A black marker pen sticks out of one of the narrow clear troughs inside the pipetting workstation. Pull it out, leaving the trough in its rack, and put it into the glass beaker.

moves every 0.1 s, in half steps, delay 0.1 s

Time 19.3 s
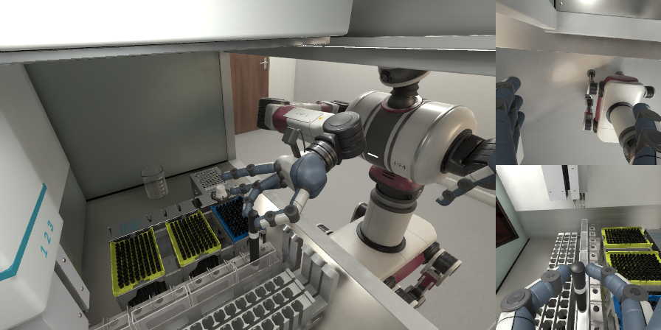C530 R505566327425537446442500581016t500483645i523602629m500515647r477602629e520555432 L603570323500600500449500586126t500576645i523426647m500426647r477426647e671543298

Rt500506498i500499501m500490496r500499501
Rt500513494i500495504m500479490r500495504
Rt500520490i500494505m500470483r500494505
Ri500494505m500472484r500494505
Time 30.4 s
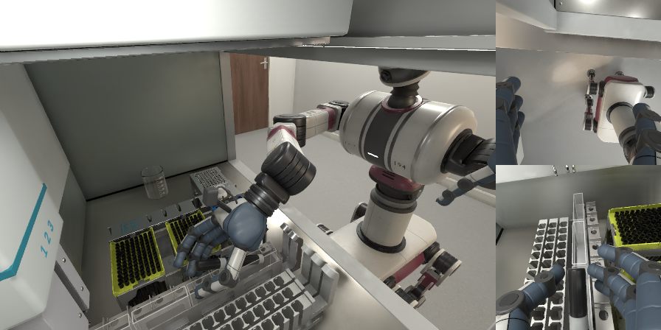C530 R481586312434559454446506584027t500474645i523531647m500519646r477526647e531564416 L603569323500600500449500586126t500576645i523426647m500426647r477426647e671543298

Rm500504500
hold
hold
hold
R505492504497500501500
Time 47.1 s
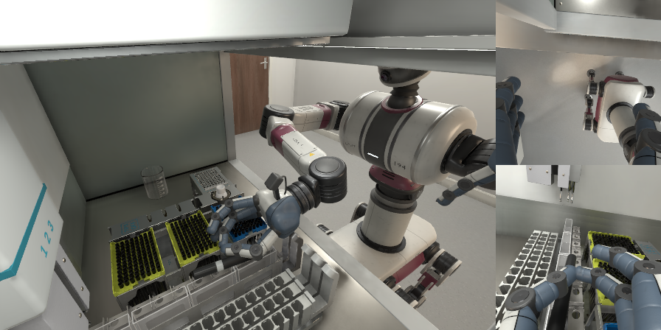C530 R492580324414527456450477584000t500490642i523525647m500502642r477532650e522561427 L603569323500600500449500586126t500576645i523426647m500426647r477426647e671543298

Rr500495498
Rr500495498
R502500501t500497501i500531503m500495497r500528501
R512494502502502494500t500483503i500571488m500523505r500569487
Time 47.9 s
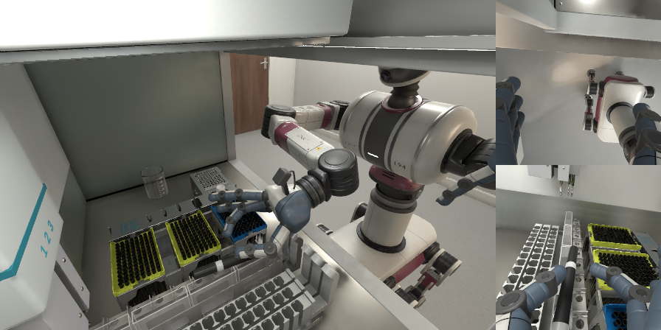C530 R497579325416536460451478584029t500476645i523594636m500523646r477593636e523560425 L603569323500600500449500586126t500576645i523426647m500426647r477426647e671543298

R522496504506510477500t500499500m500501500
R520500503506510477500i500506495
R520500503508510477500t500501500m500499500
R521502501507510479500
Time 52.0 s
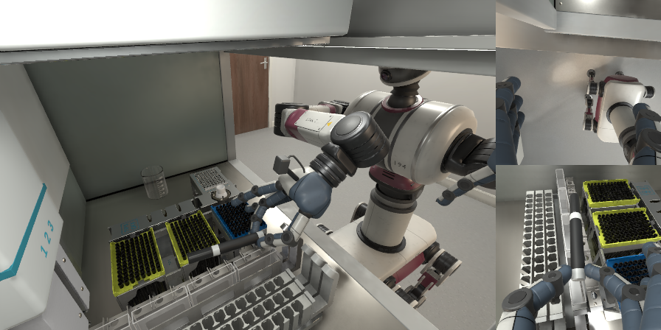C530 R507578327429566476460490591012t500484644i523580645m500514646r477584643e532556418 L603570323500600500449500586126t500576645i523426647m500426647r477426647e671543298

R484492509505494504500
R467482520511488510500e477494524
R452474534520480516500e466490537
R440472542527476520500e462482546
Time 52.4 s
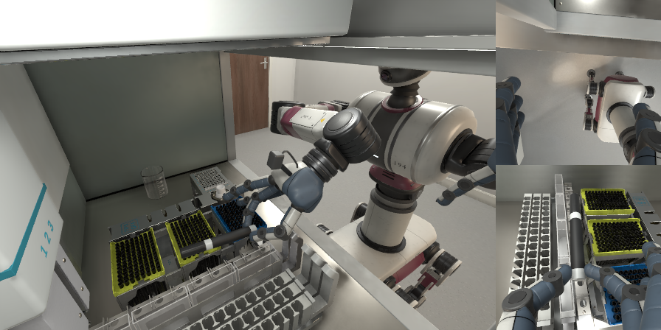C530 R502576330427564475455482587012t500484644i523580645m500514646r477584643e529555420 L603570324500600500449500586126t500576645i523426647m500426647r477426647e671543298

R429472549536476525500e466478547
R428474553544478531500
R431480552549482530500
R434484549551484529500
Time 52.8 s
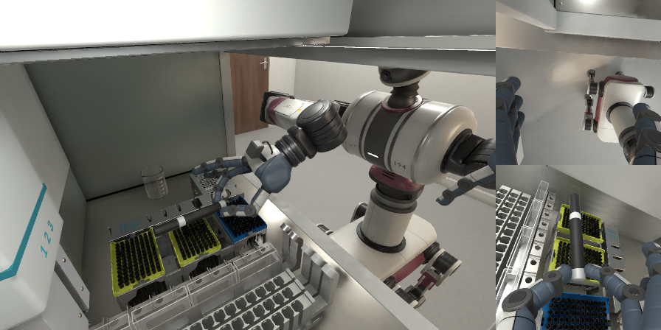C530 R487570341419555479448449569012t500484644i523580645m500514646r477584643e522550430 L603569323500600500449500586126t500576645i523426647m500426647r477426647e671543298

R440484549552488527500
R443486548555490524500e495482520
R445490546557494520500e498488512
R445490546558496516500e500486511
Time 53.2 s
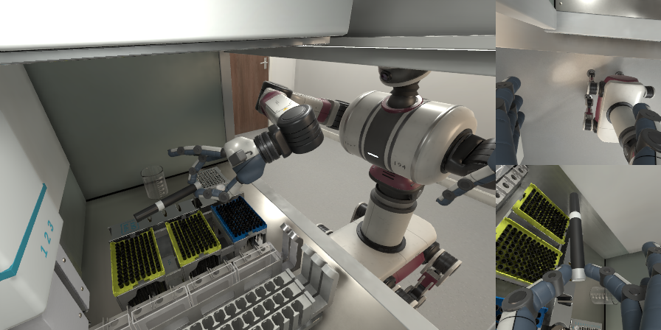C530 R474566351411545491456418537012t500484644i523580645m500514646r477584643e520545436 L603569323500600500449500586126t500576645i523426647m500426647r477426647e671543298

R449492548559496513500e502486507
R451492548561498509500e502488505
R451492548560500504500
R451496548560502498500
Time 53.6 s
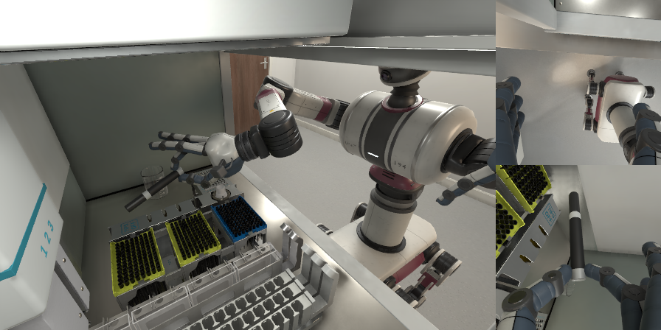C530 R463564362407537508463407496012t500484644i523580645m500514646r477584643e520542437 L603569324500600500449500586126t500576645i523426647m500426647r477426647e671543298

R452494551560502494500
R453492553559502489500
R452494557558502485500e499502502
R451498561557504482500e497506501
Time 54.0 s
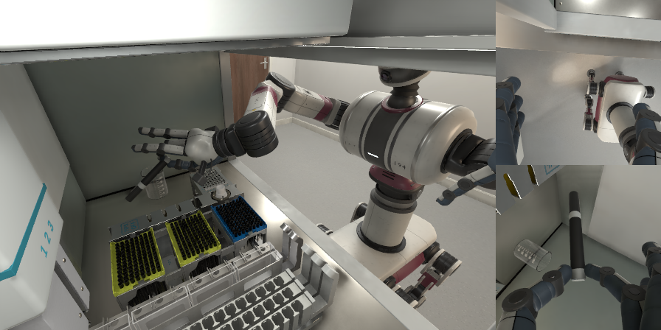C530 R452563374410535525457420458012t500484644i523580645m500514646r477584643e521540437 L603569324500600500449500586126t500576645i523426647m500426647r477426647e671543298

R451500567556504480500e494506504
R451498572555504477500
R452498581552504474500
R455500586547506474500
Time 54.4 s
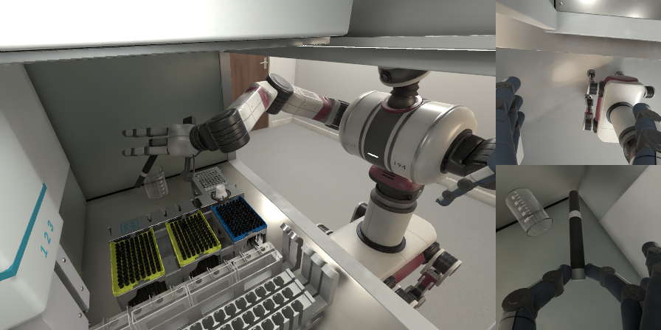C530 R441563389416535542445452432012t500484644i523580645m500514646r477584643e520541438 L602570323500600500449500586126t500576645i523426647m500426647r477426647e671543298

R462502582535506479500
R473504571522506485500e482502534
R482504555511506493500
R489504538505506498500
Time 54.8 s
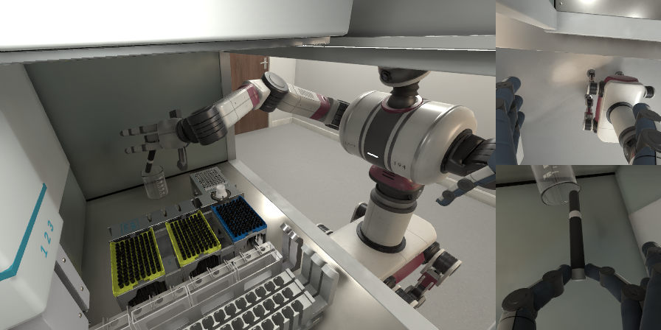C530 R434563406423535554437477426012t500484644i523580645m500514646r477584643e517541444 L603569323500600500449500586126t500576645i523426647m500426647r477426647e671543298

R495500520
hold
hold
hold
R497512503494500498500
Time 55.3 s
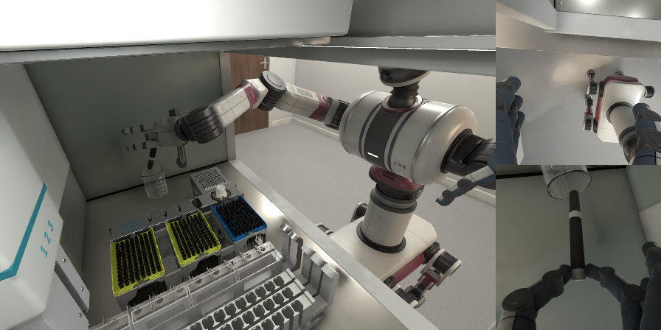C530 R433564410425535556435478427012t500484644i523580645m500514646r477584643e516541447 L603570323500600500449500586126t500576645i523426647m500426647r477426647e671543298

R492526510487502495500
R490536516483504494500
R488540515483504494500
R486544514482504491500
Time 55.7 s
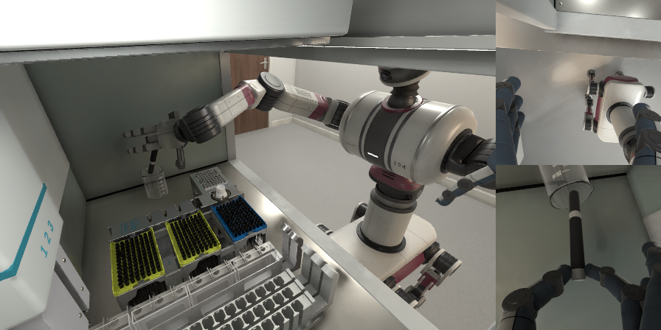C530 R432568412427541554434474430012t500484644i523580645m500514646r477584643e515542449 L603570323500600500449500586126t500576645i523426647m500426647r477426647e671543298

R485546514482506491500
R485544514484506492500e487526512
R485542512484504492500
R486536510486504493500
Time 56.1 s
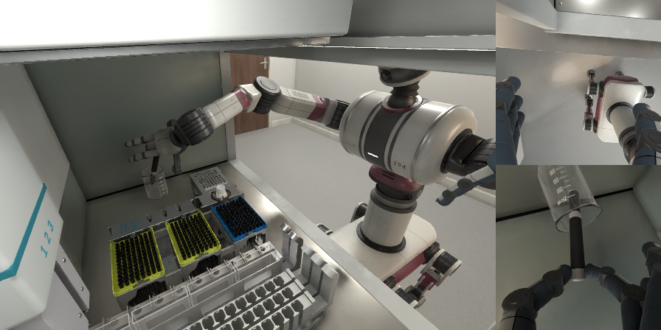C530 R429578415431552551429470436012t500484644i523580645m500514646r477584643e512546452 L603569323500600500449500586126t500576645i523426647m500426647r477426647e671543298

R488532509489504494500
R490524503492502497500
R492518504494502498500
R497510503
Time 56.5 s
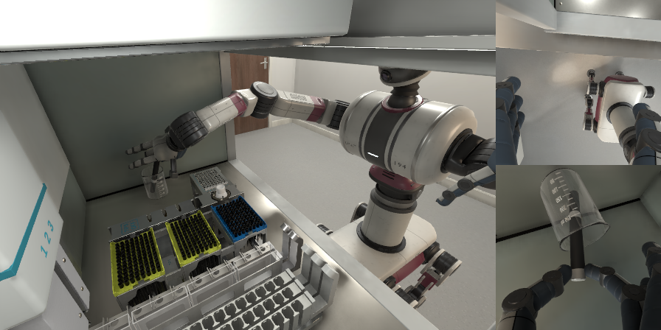C530 R426585416435559548426467441012t500484644i523580645m500514646r477584643e510550453 L603570323500600500449500586126t500576645i523426647m500426647r477426647e671543298

R500504500498500499500
hold
hold
Rt500509497i500499500m500487496r500504497
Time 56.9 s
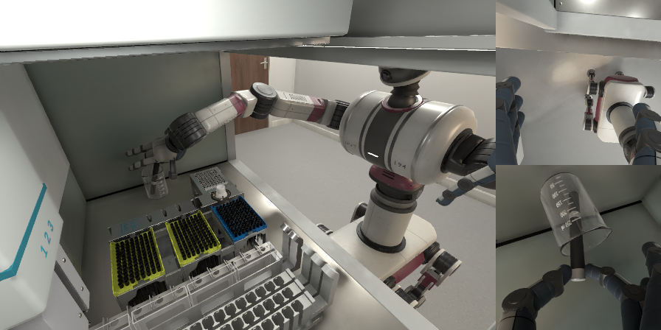C530 R426587417436560547426467442012t500484644i523580645m500514646r477584643e510550453 L603569323500600500449500586126t500576645i523426647m500426647r477426647e671543298

Rt500503499i500499500m500496499r500501499
Rt500499500i500501500m500501500r500501500
Rt500498500i500501500m500502500
Rt500496500m500503500
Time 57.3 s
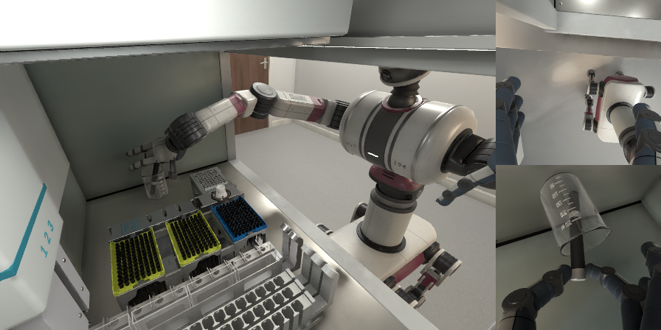C530 R426587417436560547426467442014t500484645i523579645m500515647r477581645e510550453 L603570323500600500449500586126t500576645i523426647m500426647r477426647e671543298

Rt500495500m500504500
Rt500487500i500511494m500512500r500510494
Rt500486500i500513492m500514500r500510493
Ri500512492r500514490
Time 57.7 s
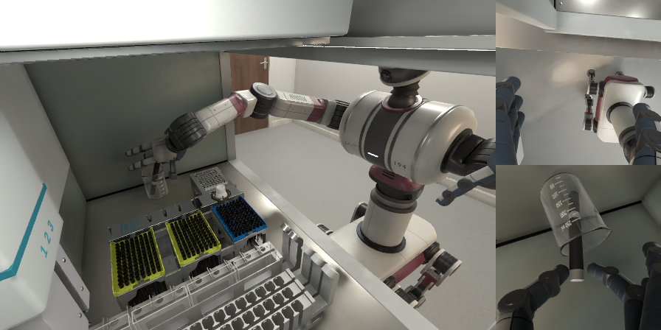C530 R426587417436560547426467441024t500478645i523582644m500520647r477585642e510550453 L603570323500600500449500586126t500576645i523426647m500426647r477426647e671543298

Ri500513490r500512491
Rr500509493
Ri500509493
R500498500
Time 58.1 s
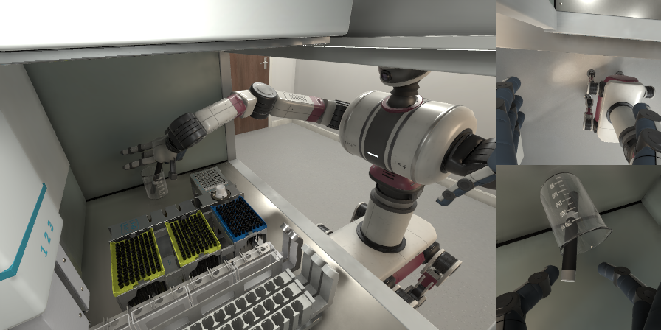C530 R426587417436560547426467441046t500467645i523598633m500531647r477600632e510550453 L603570323500600500449500586126t500576645i523426647m500426647r477426647e671543298

R501484496502500501500r500502498
R505470491505498504500r500501499
R515460482509498510500
R524456475512496513500
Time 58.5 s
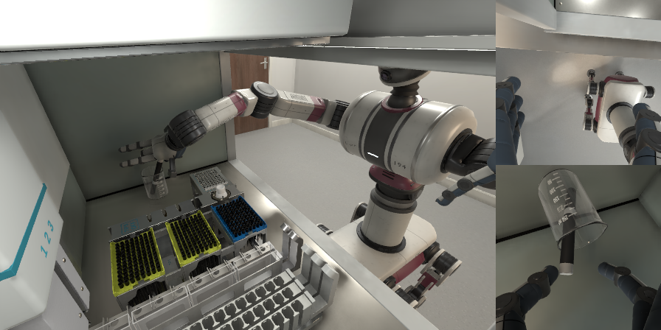C530 R426583416435559548427467441047t500467645i523603629m500531647r477602630e511549452 L603570323500600500449500586126t500576645i523426647m500426647r477426647e671543298

R530460462512496513500e512486479
R534466457512496513500
R532472456509498510500
R530476462506498506500
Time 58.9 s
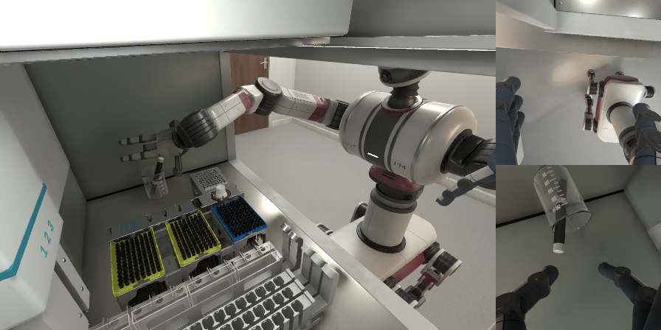C530 R432575408428548551432466435047t500467645i523603629m500531647r477602629e514545448 L602570323500600500449500586126t500576645i523426647m500426647r477426647e671543298

R526484469
R516492478502500501500
R508498488
hold
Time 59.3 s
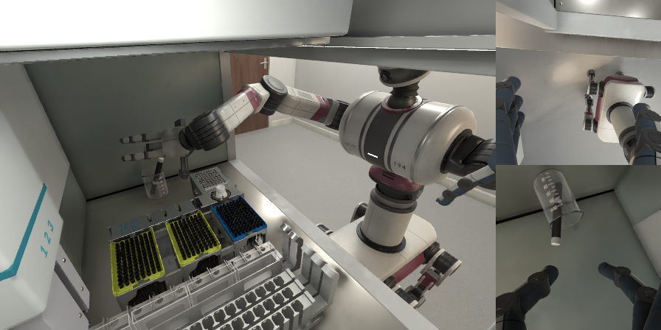C530 R437571402426544551433466434047t500467645i523603629m500531647r477602629e517544443 L603569323500600500449500586126t500576645i523426647m500426647r477426647e671543298

hold
hold
hold
hold
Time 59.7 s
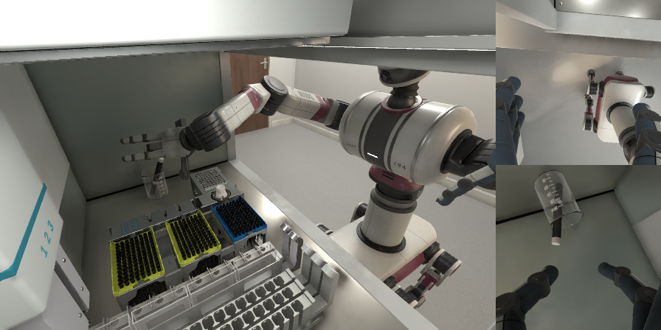C530 R438571401426544551433466434047t500467645i523603629m500531647r477602629e517544442 L603569323500600500449500586126t500576645i523426647m500426647r477426647e671543298

hold
hold
hold
hold
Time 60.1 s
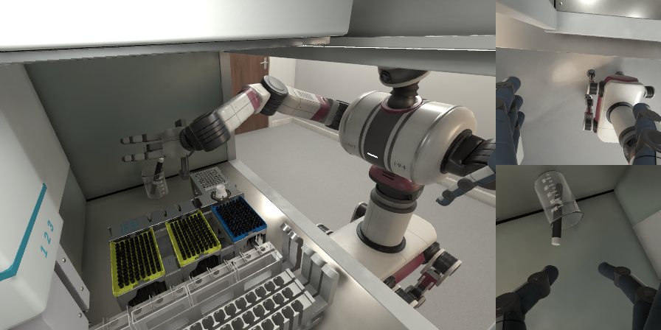C530 R438571401426544551433466434047t500467645i523603629m500531647r477602629e517544442 L603570323500600500449500586126t500576645i523426647m500426647r477426647e671543298

done
